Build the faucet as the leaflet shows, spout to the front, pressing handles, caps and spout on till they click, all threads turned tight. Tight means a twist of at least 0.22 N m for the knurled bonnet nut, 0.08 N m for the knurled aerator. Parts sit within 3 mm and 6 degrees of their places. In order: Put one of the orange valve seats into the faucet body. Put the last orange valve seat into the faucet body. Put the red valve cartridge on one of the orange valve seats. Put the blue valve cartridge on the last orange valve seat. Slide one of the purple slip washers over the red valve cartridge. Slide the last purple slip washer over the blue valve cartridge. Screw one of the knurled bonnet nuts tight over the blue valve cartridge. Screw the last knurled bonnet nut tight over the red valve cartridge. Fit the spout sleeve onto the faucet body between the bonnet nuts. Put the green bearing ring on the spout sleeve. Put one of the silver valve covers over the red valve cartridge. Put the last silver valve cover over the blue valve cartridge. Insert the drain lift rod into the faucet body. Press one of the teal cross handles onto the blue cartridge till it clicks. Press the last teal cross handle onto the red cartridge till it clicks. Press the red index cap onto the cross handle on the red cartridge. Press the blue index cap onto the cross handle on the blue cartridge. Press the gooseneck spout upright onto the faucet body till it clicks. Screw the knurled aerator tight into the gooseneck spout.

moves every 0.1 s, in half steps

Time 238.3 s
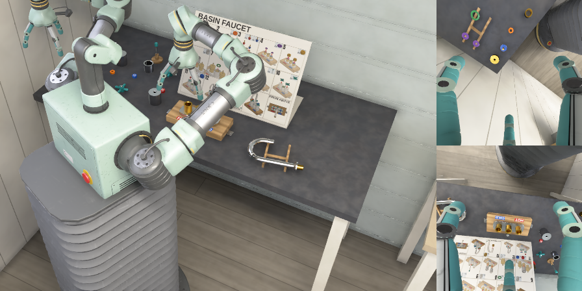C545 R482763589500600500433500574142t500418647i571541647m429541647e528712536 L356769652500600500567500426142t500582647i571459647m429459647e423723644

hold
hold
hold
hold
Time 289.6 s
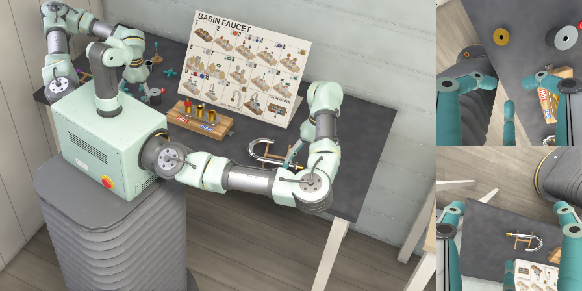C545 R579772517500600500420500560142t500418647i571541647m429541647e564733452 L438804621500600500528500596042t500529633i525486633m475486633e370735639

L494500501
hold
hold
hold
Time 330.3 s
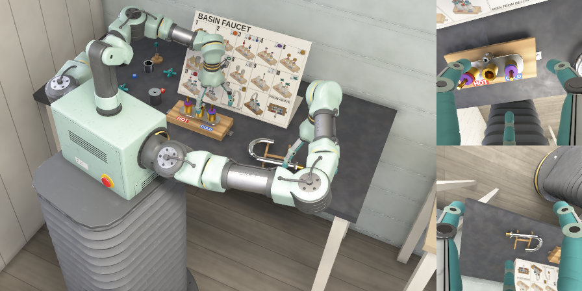C545 R579772517500600500420500561142t500418647i571541647m429541647e564733451 L504804619500600500599500488125t500570647i561464647m438465647e436733632

L387466509500488500500t500495499i491505499m509505499
L360498511500486500500t500495500i490506500m509505500
L350520510499486498500t500495500i489506500m510506500
L348534511498486501500t500493500i489506500m511506500
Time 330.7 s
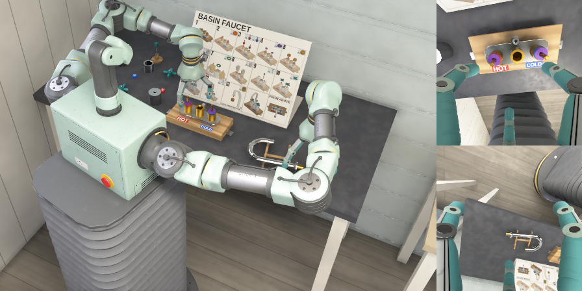C545 R579772517500600500420500561142t500418647i571541647m429541647e564733451 L484802621500600500600500495104t500563647i550471647m449471647e416730639

L348538511498486501500t500492500i490506500m510506500
L350538510498486501500t500492500i490506500m510506500
L350538510500486500500t500492500i490506500m510506500
L349538508501486502500t500492500i490506500m510506500
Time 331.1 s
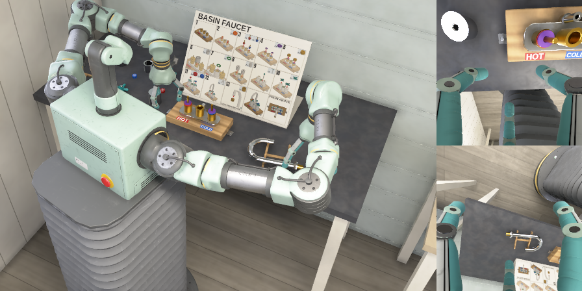C545 R579772517500600500420500561142t500418647i571541647m429541647e564733451 L458808623500600500600500504079t500554647i538478647m461478647e391735643

L350538510501486502500t500491500i496503500m504502500
L350538510498486501500t500488500i496502500m505502500
L355538510498488501500t500488500i498501500
L377532508500490500500t500499500i495503499m505503499
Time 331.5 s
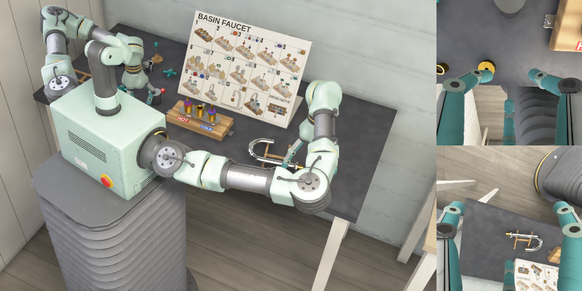C545 R579772517500600500420500561142t500418647i571541647m429541647e564733451 L433815625500600499599500512061t500540647i532481647m468481647e365740638

L407522504501492502500t500496499i491505498m509506498
L445512502t500498500i499501500m501501500
Lt500493499i497502499m503502499
Lt500500501i503498501m497498501
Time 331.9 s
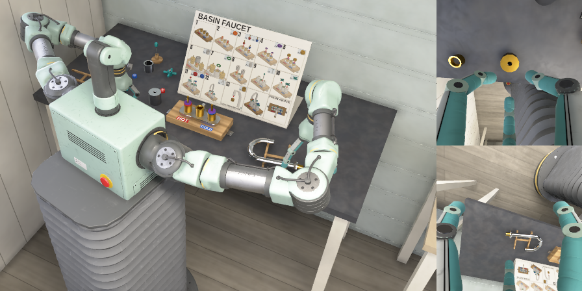C545 R578772517500600500420500561142t500418647i571541647m429541647e564733451 L421818626500600500599500515051t500537646i528484646m472484646e353743633

Lt500499501i504498501m497498501
Lt500501500i504498501
hold
L500506504
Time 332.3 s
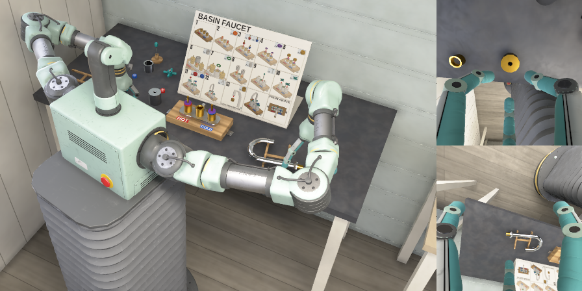C545 R579772517500600500420500561142t500418647i571541647m429541647e564733451 L421819626499600500599501515055t500536646i531482647m470482647e353743633

L506520515
L511536522
L510548520501498497500
L505556513t500499500i498501499m502501499
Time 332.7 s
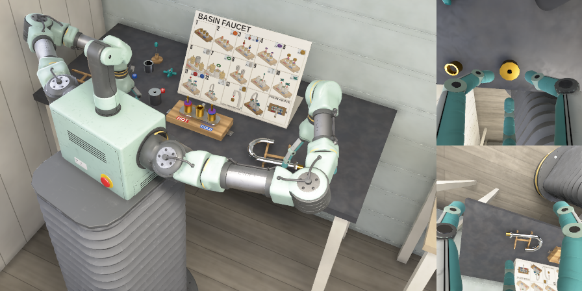C545 R579772517500600500420500561142t500418647i571541647m429541647e564733451 L422824629500600500599500516056t500536646i531482647m470482647e355745635

L501556506t500493498i491505497m510506497
L498546501t500499500i498501500m503502499
L498534501t500493499i491505498m509505498e513510506
L497520499t500501502i503498502m496498502
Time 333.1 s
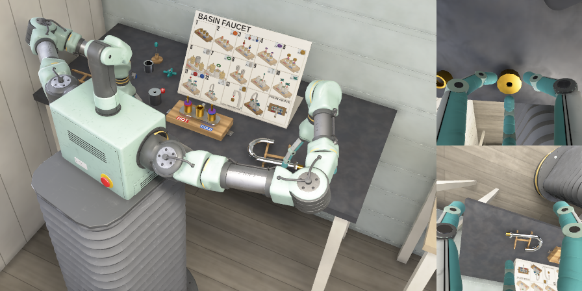C545 R579772517500600500420500561142t500418647i571541647m429541647e564733451 L423833630500600500599500516044t500533646i526485645m476486645e357749635

L497510499t500501501
hold
hold
L499498498t500495500i495503500m505503500
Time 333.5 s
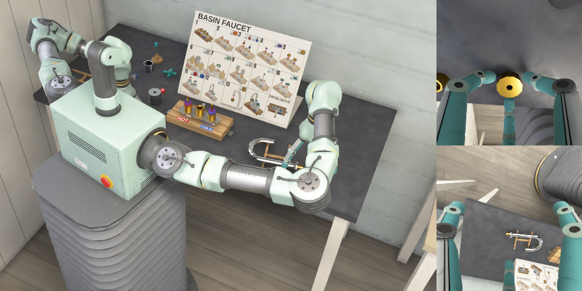C545 R579772517500600500420500561142t500418647i571541647m429541647e564733451 L423834630501600500599499516050t500533647i529484647m472484647e357749636

Lt500492500i495503500m505503500
Lt500495500i495503500m505503500
Lt500495500i495503500m505503500
Lt500496499i495503498m505503498
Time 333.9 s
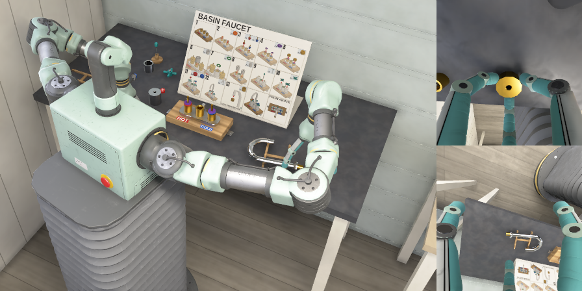C545 R579772517500600500420500561142t500418647i571541647m429541647e564733451 L423834630501600500599499516038t500527647i524486647m477487647e357749636

Lt500490496i487507494m513508494
Lt500484493i480512489m521512489
Lt500483492i479512489m522512488
hold
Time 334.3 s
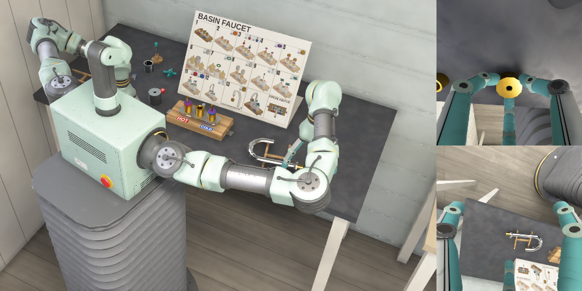C545 R579772517500600500420500561142t500418647i571541647m429541647e564733451 L423834630501600500599499516035t500525646i522488646m478487646e357749636

Lt500484493m521513488
hold
Li479510490
hold
hold
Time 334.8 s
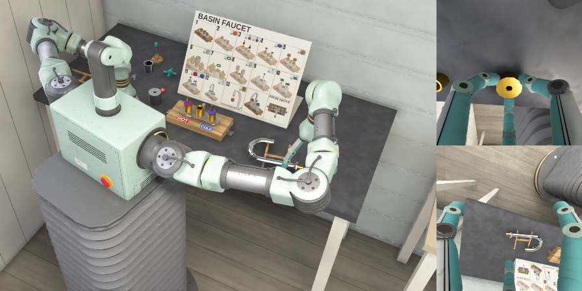C545 R579772517500600500420500561142t500418647i571541647m429541647e564733451 L423834630501600500599499516035t500525646i522488646m478487646e357749636

L497468499
L503442498500496500500
L534430494500466500500
L568438490498432501500
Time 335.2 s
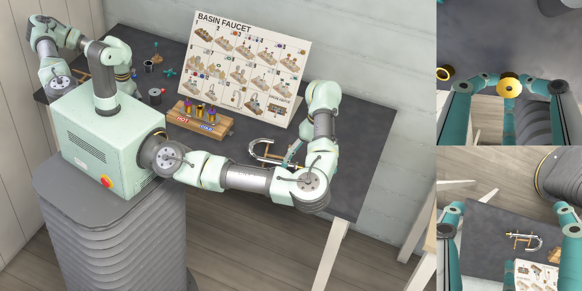C545 R578772517500600500420500561142t500418647i571541647m429541647e564733451 L426826629501600500597499526035t500525646i522488646m478487646e357746636

L599446486498402501500
L612448485498390501500
L615448483500384500500
L615448483500382500500e623492523
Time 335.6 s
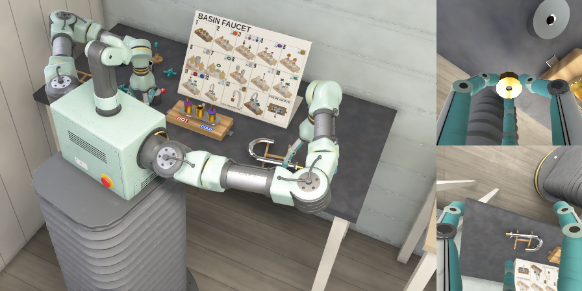C545 R579772517500600500420500561142t500418647i571541647m429541647e564733452 L445817627500600500562500579035t500525646i522488646m478487646e374745641

L615448483500382500500m521514488
L615448483499382498500
L616446484499382498500
L616448484499382498500
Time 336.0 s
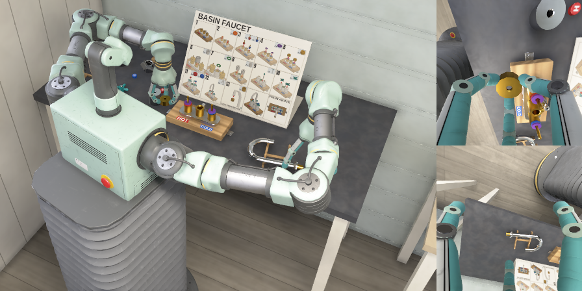C545 R579772517500600500420500561142t500418647i571541647m429541647e564734451 L465809625500600500497500600035t500525646i522488646m478487646e394744643

L616448484500382500500
L615448483500382500500
L614448484500382500500
L614450484500382500500
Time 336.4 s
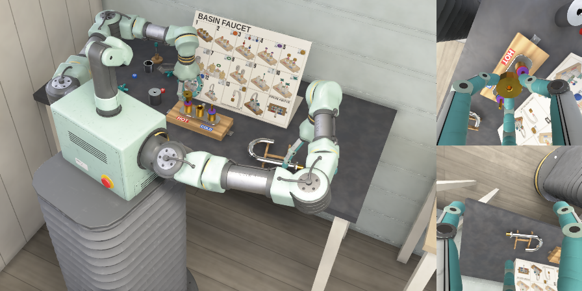C545 R579772517500600500420500561142t500418647i571541647m429541647e564734451 L485800622500600500433500574035t500525646i522488646m478487646e415743641

L616458484500382500500
L614472484502388499500
L590502486501420497500
L558526491501456497500
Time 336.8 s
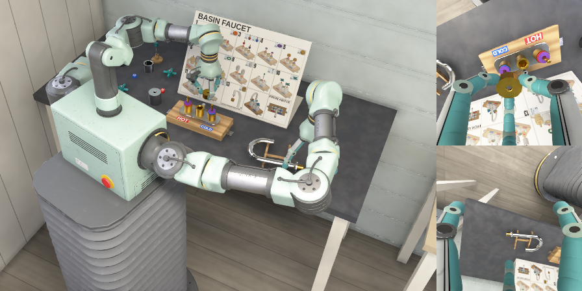C545 R579772517500600500420500561142t500418647i571541647m429541647e564733451 L504797620500600500403500525035t500525646i522487646m478487646e434743635

L526528496
L508516498
hold
L497498499i479509490m520515488
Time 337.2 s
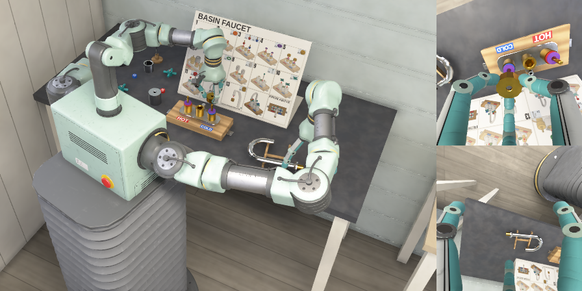C545 R579772517500600500420500560142t500418647i571541647m429541647e564733451 L506800619500600500402500521035t500525646i522487646m478487646e437747633

L497498499500500500500
hold
hold
L497512499i481510490m522513488
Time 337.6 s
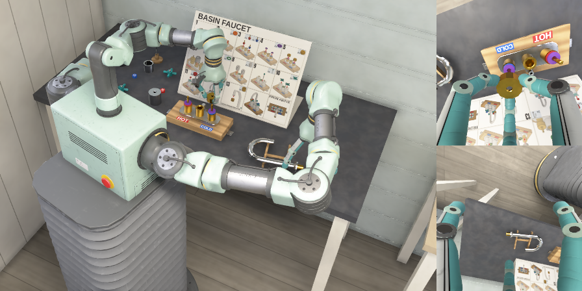C545 R579772517500600500420500561142t500418647i571541647m429541647e564733451 L506801619500600500402500521035t500525646i521487646m476488646e437747633

L496526498
L496542498
L495546499i482511491
L496542500
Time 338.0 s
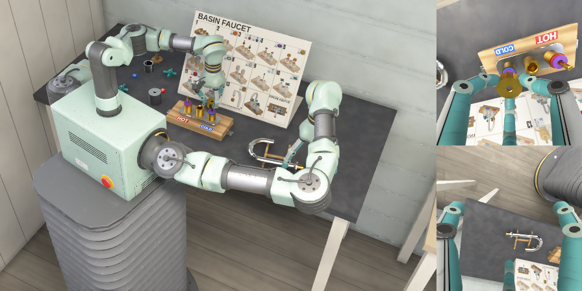C545 R579772517500600500420500561142t500418647i571541647m429541647e564733451 L506808619500600500402500521035t500525646i521487646m477488646e437751633

L497532499
L497516499
hold
hold
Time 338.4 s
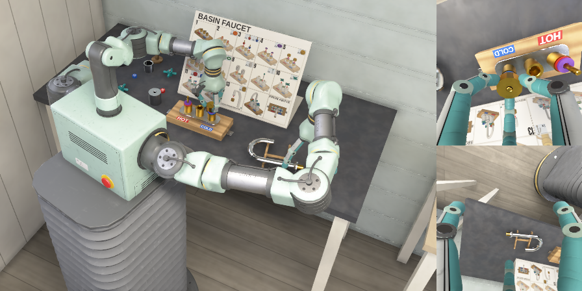C545 R579772517500600500420500561142t500418647i571541647m429541647e564733451 L506811619500600500402500521035t500525646i521487646m477488646e437754633

hold
L497510499
L497522499
L497526499501500502500
L497520499501508502500
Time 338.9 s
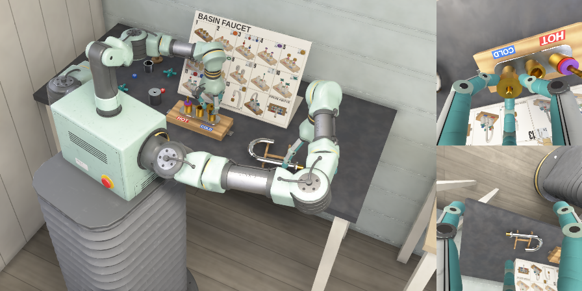C545 R579772517500600500420500561142t500418647i571541647m429541647e564733451 L506814619500600500402500521035t500525646i521487646m477488646e437756633

L496510498500546500500
L495504499500592500500
L496500500500626500500
L496500500500640500500
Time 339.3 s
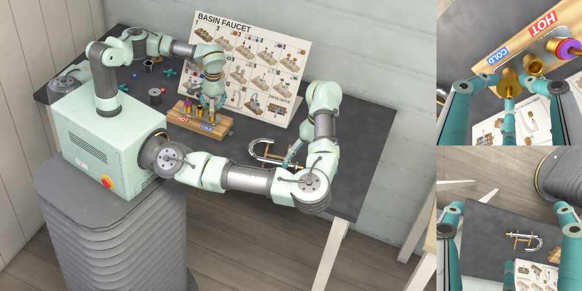C545 R579772517500600500420500561142t500418647i571541647m429541647e564733451 L506816619500600500420499559035t500525646i521487646m477487646e437754633

L497500499500642500500
L497498499500644500500
L497500499500644500500
L497498499498644501500
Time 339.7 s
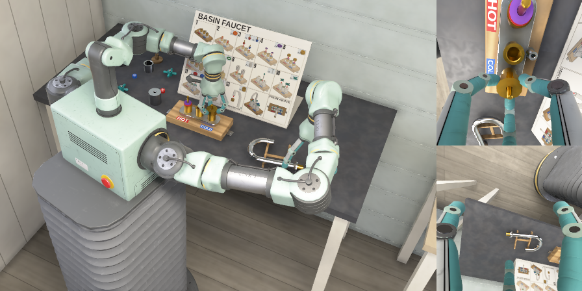C545 R579772517500600500420500561142t500418647i571541647m429541647e564733451 L506816619500600501491499600035t500525646i521487646m477488646e437748633

L497498499498644501500
L496498498500644500500
L496500498500646500500
L496498498500646500500
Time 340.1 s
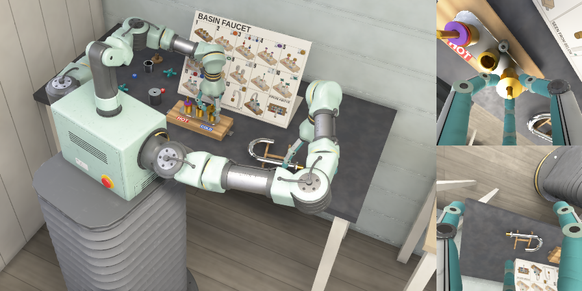C545 R579772517500600500420500561142t500418647i571541647m429541647e564733451 L506816619500600500569500572035t500525646i521488646m477488646e438744632

L496498498500644500500t499484493m523512488
L496498498500644500500
L496498498500644500500
L495498499500644500500
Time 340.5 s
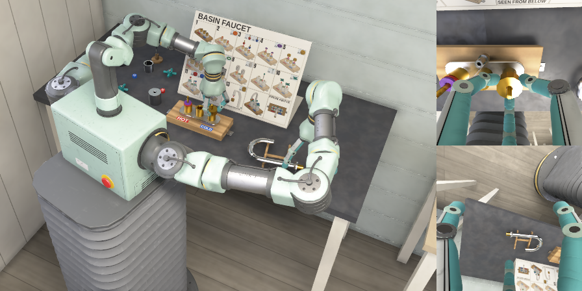C545 R579772517500600500420500561142t500418647i571541647m429541647e564733451 L506816619500600500600500496035t500526646i522488646m478487646e438740632

L495498499500644500500
L495498499500644500500
L495498499500646500500
L495498499500646500500t499484493m521513489
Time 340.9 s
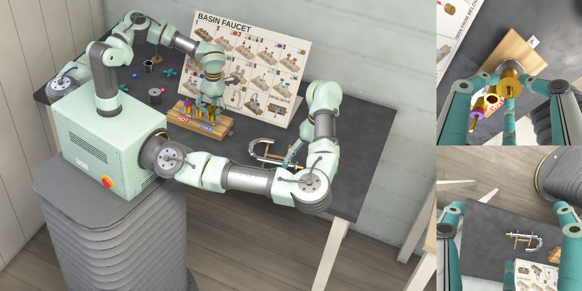C545 R579772517500600500420500561142t500418647i571541647m429541647e564733451 L506816619500600500563500422035t500526646i522488646m478487646e439737631

L495498499501644502500
L495498499501644502500
L495498499500644500500
L496498500500644500500
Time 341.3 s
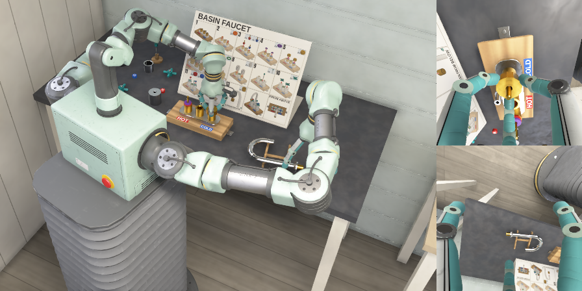C545 R579772517500600500420500561142t500418647i571541647m429541647e564733451 L506816619500600500483500402035t500525646i522488646m478487646e440735630

L496498500500644500500
L496500500500638500500t499488495i485507493m516511492
L496498500500602500500t500496499i495503498m506504498
L496498500500552500500t500501500i501500500m499500500
